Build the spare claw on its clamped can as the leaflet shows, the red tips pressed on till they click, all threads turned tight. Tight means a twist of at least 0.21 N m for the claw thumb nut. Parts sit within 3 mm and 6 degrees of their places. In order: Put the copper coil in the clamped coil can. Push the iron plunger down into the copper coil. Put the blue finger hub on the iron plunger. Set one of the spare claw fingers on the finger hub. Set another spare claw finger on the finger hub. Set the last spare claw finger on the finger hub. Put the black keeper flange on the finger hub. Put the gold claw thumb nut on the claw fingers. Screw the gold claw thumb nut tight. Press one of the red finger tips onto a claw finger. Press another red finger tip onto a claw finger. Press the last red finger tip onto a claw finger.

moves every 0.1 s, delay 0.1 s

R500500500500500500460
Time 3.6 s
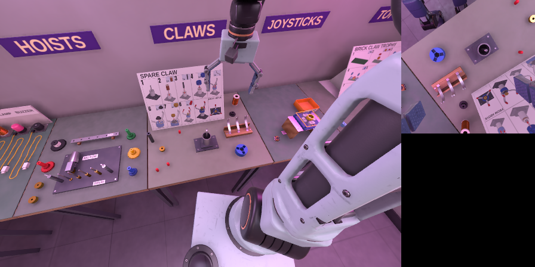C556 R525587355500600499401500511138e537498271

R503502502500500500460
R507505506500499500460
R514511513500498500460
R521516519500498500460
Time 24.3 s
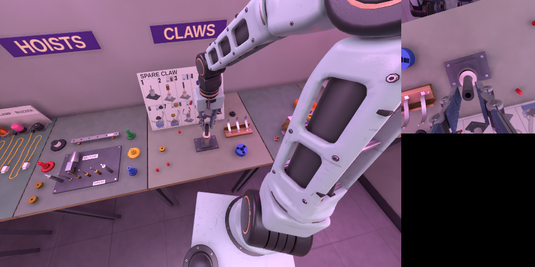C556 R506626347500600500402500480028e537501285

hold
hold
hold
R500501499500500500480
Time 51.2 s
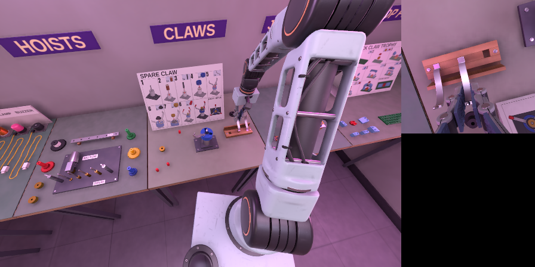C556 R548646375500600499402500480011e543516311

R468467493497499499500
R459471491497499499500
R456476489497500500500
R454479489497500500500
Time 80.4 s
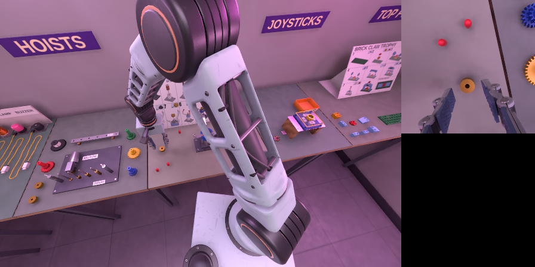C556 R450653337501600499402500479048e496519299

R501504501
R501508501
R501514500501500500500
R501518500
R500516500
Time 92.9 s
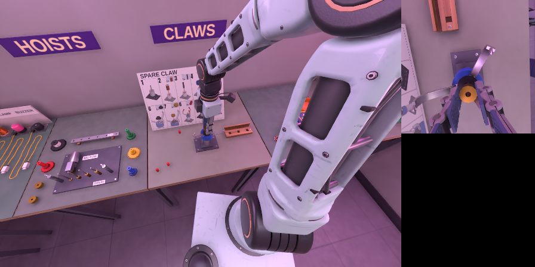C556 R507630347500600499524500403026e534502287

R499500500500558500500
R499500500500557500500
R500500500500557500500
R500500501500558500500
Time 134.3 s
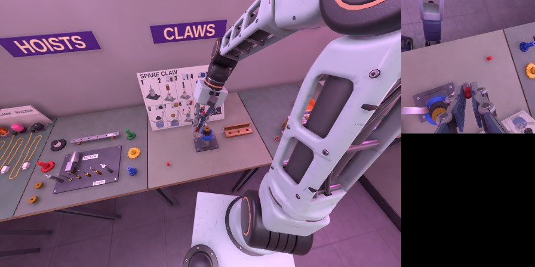C556 R496618337470592474407466486012e537502287

R498508498
R499505499
hold
hold
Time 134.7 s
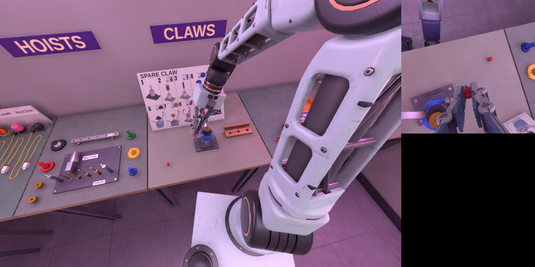C556 R495621336470592474407465486012e537503288

R499503500
R499505499
R499506498
R499506498
R499504499
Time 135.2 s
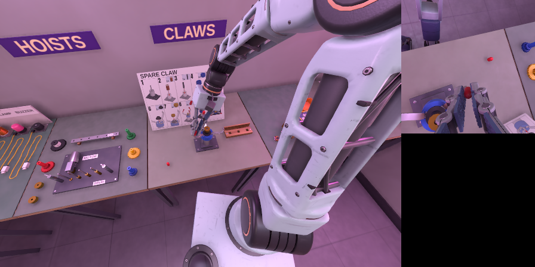C556 R494622336470592474407465486012e537503288

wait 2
R500502500
R501499500
R502497501
R502495501
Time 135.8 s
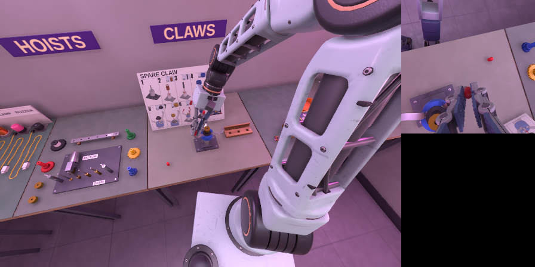C556 R495621336470592474407466486012e537503288

R501496501
hold
hold
R499498500500500500514
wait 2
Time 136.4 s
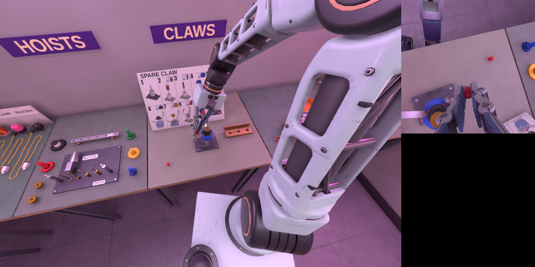C556 R495621336470592474407466486012e537503288

hold
hold
hold
hold
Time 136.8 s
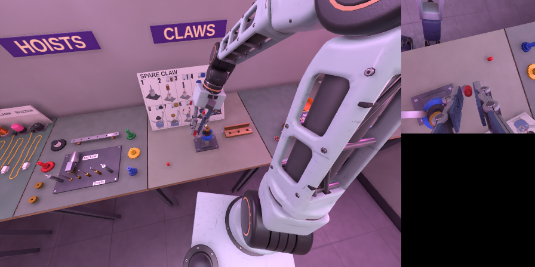C556 R495620336470592474407466486026e537503288

hold
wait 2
R502495501
R504489502
R505480504501500499500
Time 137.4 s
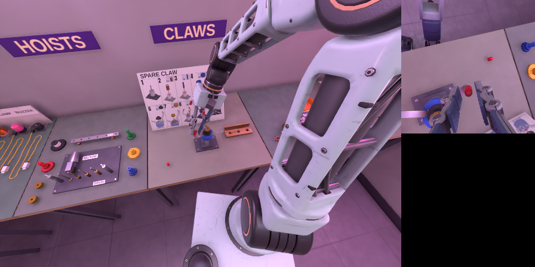C556 R495620336470592474407466486026e537502287

R503474504502500498500
R496477500502500498500
R487485495502500498500
R476496488502500497500
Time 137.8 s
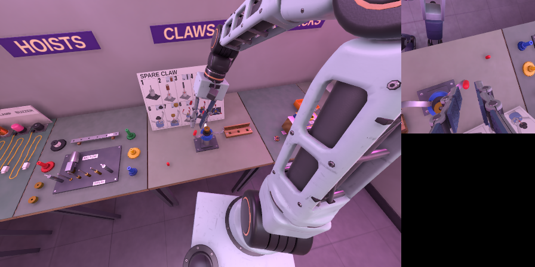C556 R496610338472593477406468485026e536500281

R467505482504499495508
R462514478505499494500
R461520477506500494500
R462525478506500494500
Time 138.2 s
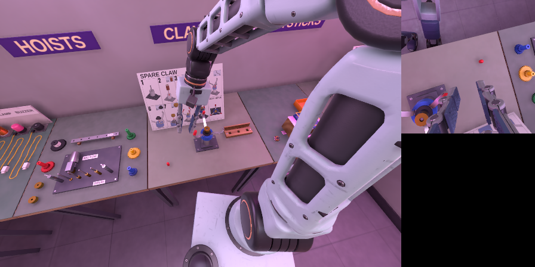C556 R483612331479596481405476483034e532499277

R465529480506500494500
R469536482506500494500
R474540485506500494500
R480544488505500494500
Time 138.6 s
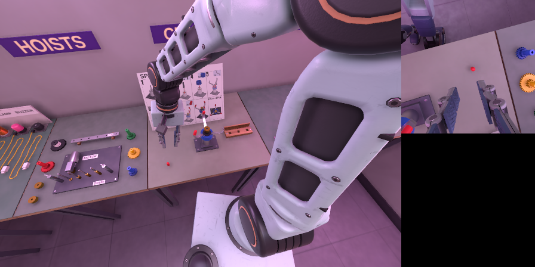C556 R468625322489599490403488481034e525501281

R485546491505500495500
R491543495504500496500
R496536497503500497500
R499526499
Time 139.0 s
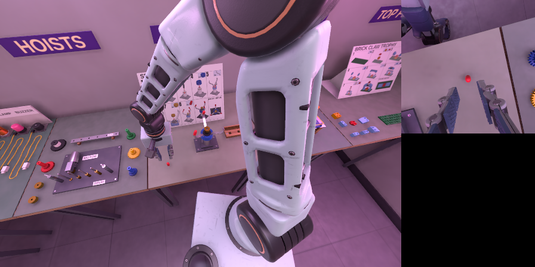C556 R461644318498600497402498480034e513507292

R500515500502500500500
R501507500
hold
hold
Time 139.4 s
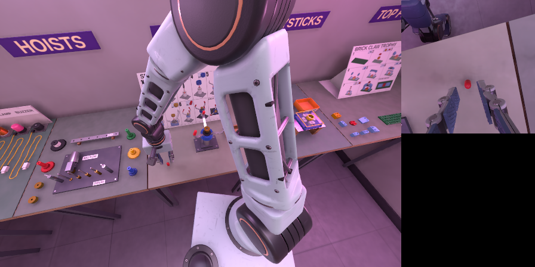C556 R461652317499600500402499480034e507511295

hold
hold
R500504500500500499500
R500509500
R500516500499500499500
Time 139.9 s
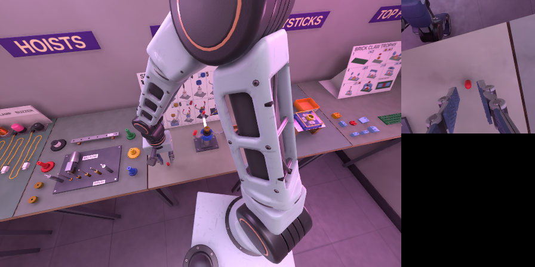C556 R461653317500600500402500480034e506511295

R500520500
R499517500
R499511500
R500505500
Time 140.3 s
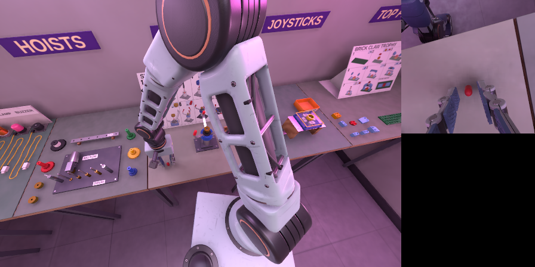C556 R461659317501600499402501480034e502515299

hold
hold
R500500500500500500466
hold
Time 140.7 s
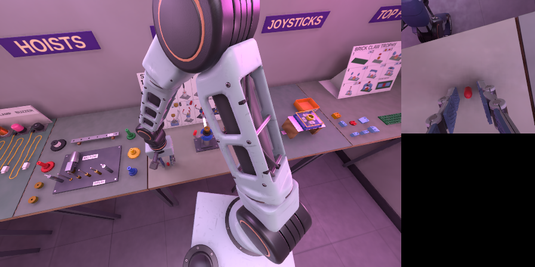C556 R461661317501600499402501480034e501516299

hold
hold
hold
hold
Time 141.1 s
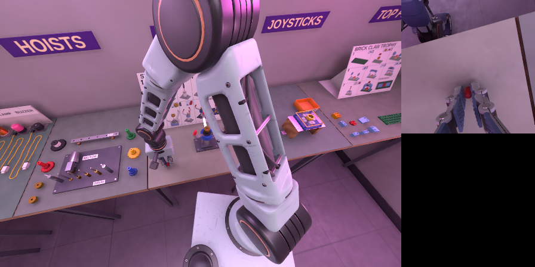C556 R461661317501600499402501480012e501516299

hold
hold
R500494500
R500486500500500499500
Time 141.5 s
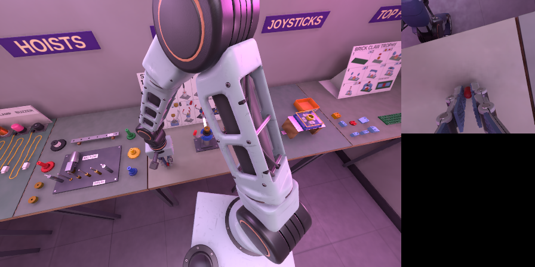C556 R461661317501600499402501480012e501516299

R501476500500500498500
R502468501499500497500
R504459502498500496500
R506452503498500495500
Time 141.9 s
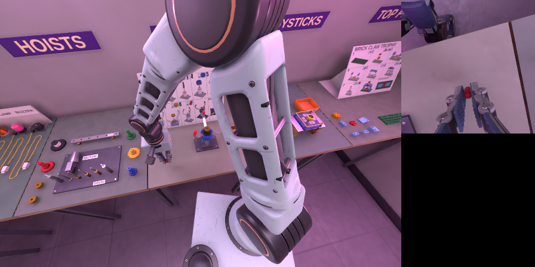C556 R461649317504600498402503480012e506511295

R510450504498500494500
R515451506498500493500
R520453509497500493500
R525457512497500493500
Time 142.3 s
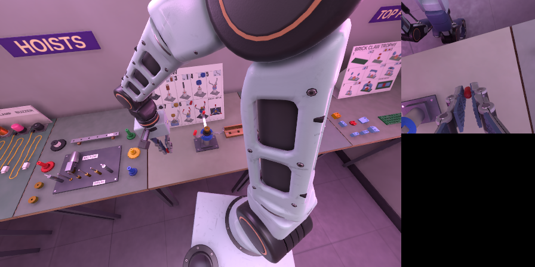C556 R466628320512599496403511479012e514504286

R532464515497500493500
R537471518497500492500
R542479520498500492500
R545487521498500492500
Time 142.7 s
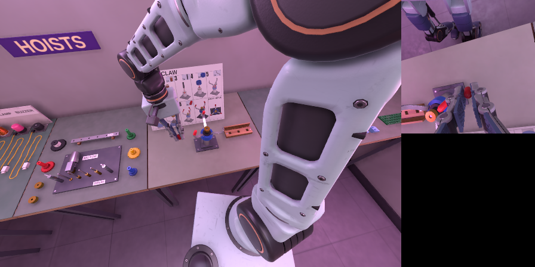C556 R478614325521598492404518479012e521501280

R547493522498500492500
R547497523498500493500
R547500522498500494500
R546502520498500494500
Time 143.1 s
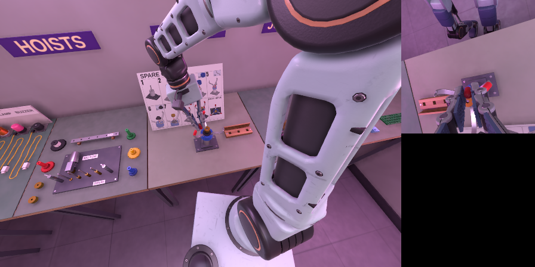C556 R501610336531594488407528478012e524501282

R542506517499500495500
R534509513500500496500
R521510506
R511509501500500498500
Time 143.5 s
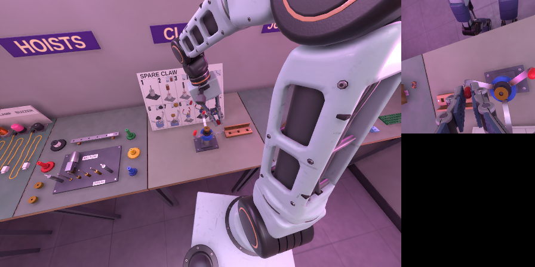C556 R517613343537592486408533477012e526502285

R504506500
hold
hold
hold
R501503499500499501500
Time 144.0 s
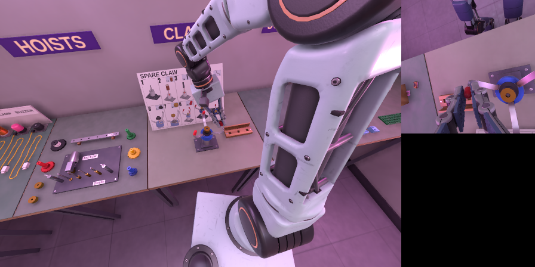C556 R519615343538591486409535477012e526503287

R502507499
R503510499501499500500
R504510499
R504509499
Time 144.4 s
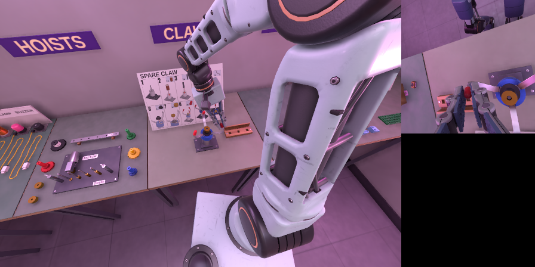C556 R520618342538592488409534476012e526503287

R503508499
hold
R500502500
hold
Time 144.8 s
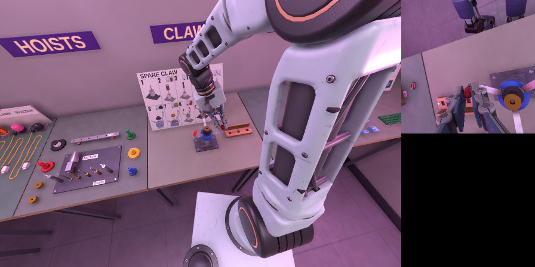C556 R521621342538592488409535476012e526503288

hold
R500502500
R501504500
R501506500
R501506499
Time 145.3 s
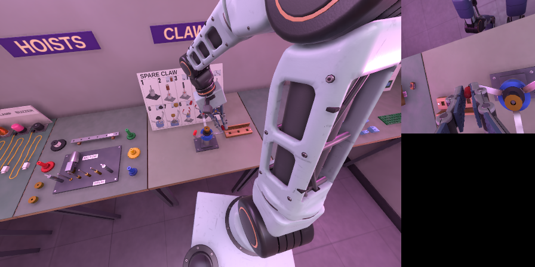C556 R522621342538592488409535476012e526503288

hold
hold
hold
R499500500
R498499500
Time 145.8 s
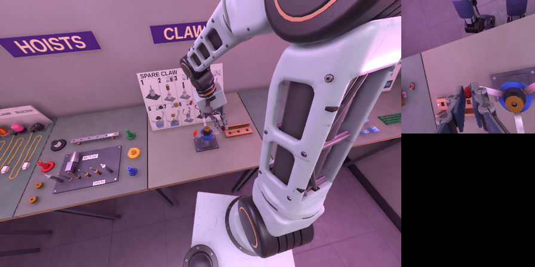C556 R522622342538592488409535476012e526503288

R498497501
R498496501
hold
hold
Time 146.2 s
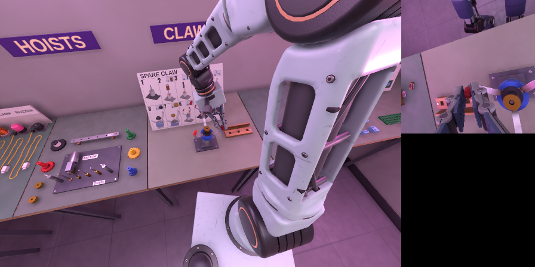C556 R521621342538592488409534476012e526503288

hold
R501498500500500500514
hold
hold
hold
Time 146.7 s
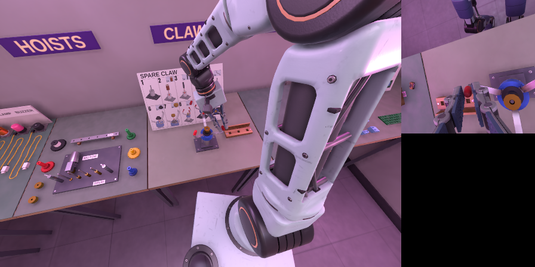C556 R522621342538592488409534476021e526503288

R499501500
hold
hold
hold
R498495501
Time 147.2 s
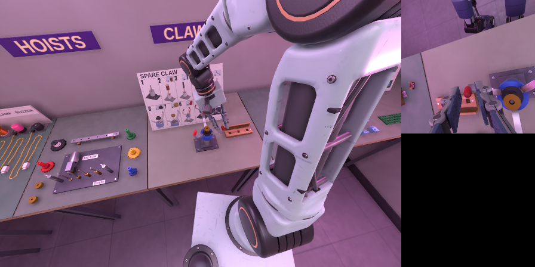C556 R521621342538592488409534476026e526503288

R495488501500500501500
R490477502502500507500
R485469502504501514500
R481464499506501520500
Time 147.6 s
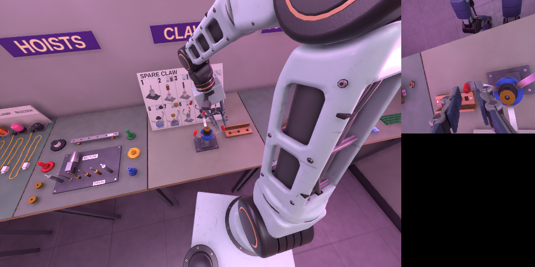C556 R519615342534593489408531477026e528502284

R478463497507500522540
R480472495506500518540
R485484495503500511540
R491497498501500505540
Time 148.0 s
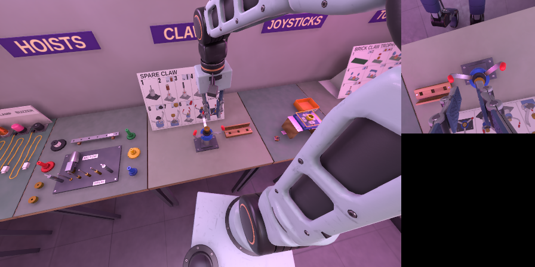C556 R510601341505600498402505479031e533497266

R496504499501500503540
R499504499500500501540
R500501500500500500529
hold
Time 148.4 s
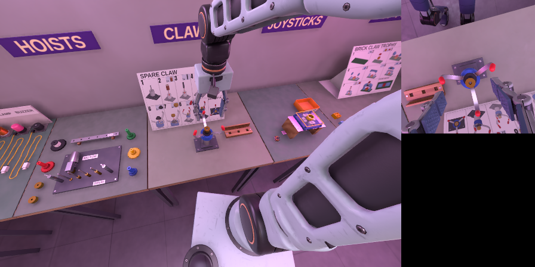C556 R508601340500600500402500479078e533497263

hold
hold
hold
hold
